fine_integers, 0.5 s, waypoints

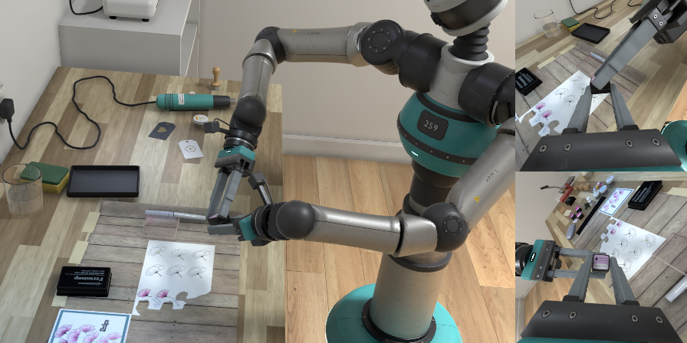R 476 -203 109, 72 40 -57, 0 -81 -58, 32. L 479 -186 86, 0 -82 -58, -100 0 0, 32. Camera 1252 624 983, -60 -57 -56, -72 69 8
47597,-20264,10861,-23510,3178,-9945,3200,47851,-18598,8609,16403,-16501,8568,3176

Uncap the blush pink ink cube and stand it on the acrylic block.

47514,-22168,13587,-23500,3159,-9953,44,47884,-18550,8569,16432,-16504,8566,6
